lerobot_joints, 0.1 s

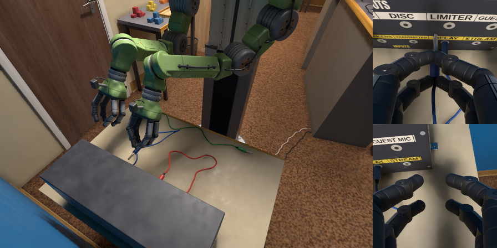R joints 2 -13 35 94 152 91 -115, 590 -219 164, 63 -3 -77, -6 -100 0, 25, tips 18 -21 146, 18 21 147, -18 21 147, -18 -21 147. L joints -35 3 37 66 131 88 -80, 607 -61 150, 64 1 -77, 0 -100 0, 0, tips 18 2 145, 18 -6 146, -18 -8 147, -18 8 147. Torso joints 800. Base. Camera 877 272 662, -59 -34 -73, -48 88 -2
{"right_j1.pos": 1.8, "right_j2.pos": -13.1, "right_j3.pos": 34.9, "right_j4.pos": 93.9, "right_j5.pos": 152.2, "right_j6.pos": 90.8, "right_j7.pos": -115.4, "right_grip.pos": 20, "right_thumb_x.pos": 18.4, "right_thumb_y.pos": -20.5, "right_thumb_z.pos": 146.4, "right_index_x.pos": 18.4, "right_index_y.pos": 20.5, "right_index_z.pos": 146.5, "right_middle_x.pos": -18.4, "right_middle_y.pos": 21.1, "right_middle_z.pos": 146.8, "right_ring_x.pos": -18.4, "right_ring_y.pos": -20.9, "right_ring_z.pos": 146.8, "left_j1.pos": -35.3, "left_j2.pos": 3.0, "left_j3.pos": 37.2, "left_j4.pos": 66.2, "left_j5.pos": 131.5, "left_j6.pos": 87.8, "left_j7.pos": -80.3, "left_grip.pos": 0, "left_thumb_x.pos": 18.4, "left_thumb_y.pos": 2.4, "left_thumb_z.pos": 145.1, "left_index_x.pos": 18.4, "left_index_y.pos": -6.4, "left_index_z.pos": 145.7, "left_middle_x.pos": -18.4, "left_middle_y.pos": -8.4, "left_middle_z.pos": 146.5, "left_ring_x.pos": -18.4, "left_ring_y.pos": 8.3, "left_ring_z.pos": 146.6, "t1.pos": 800.0, "forward.pos": 0.0, "left.pos": 0.0, "turn_left.pos": 0.0}

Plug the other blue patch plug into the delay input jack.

{"right_j1.pos": 3.5, "right_j2.pos": -13.6, "right_j3.pos": 35.2, "right_j4.pos": 94.4, "right_j5.pos": 152.9, "right_j6.pos": 91.2, "right_j7.pos": -116.7, "right_grip.pos": 20, "right_thumb_x.pos": 18.4, "right_thumb_y.pos": -20.1, "right_thumb_z.pos": 146.4, "right_index_x.pos": 18.4, "right_index_y.pos": 20.3, "right_index_z.pos": 146.4, "right_middle_x.pos": -18.4, "right_middle_y.pos": 21.3, "right_middle_z.pos": 147.0, "right_ring_x.pos": -18.4, "right_ring_y.pos": -20.8, "right_ring_z.pos": 146.8, "left_j1.pos": -36.6, "left_j2.pos": 7.6, "left_j3.pos": 34.2, "left_j4.pos": 61.9, "left_j5.pos": 131.8, "left_j6.pos": 85.2, "left_j7.pos": -77.0, "left_grip.pos": 0, "left_thumb_x.pos": 18.4, "left_thumb_y.pos": -27.3, "left_thumb_z.pos": 123.3, "left_index_x.pos": 18.4, "left_index_y.pos": 36.5, "left_index_z.pos": 110.7, "left_middle_x.pos": -18.4, "left_middle_y.pos": 36.6, "left_middle_z.pos": 110.5, "left_ring_x.pos": -18.4, "left_ring_y.pos": -36.7, "left_ring_z.pos": 110.5, "t1.pos": 800.0, "forward.pos": 0.1, "left.pos": 0.0, "turn_left.pos": 0.0}
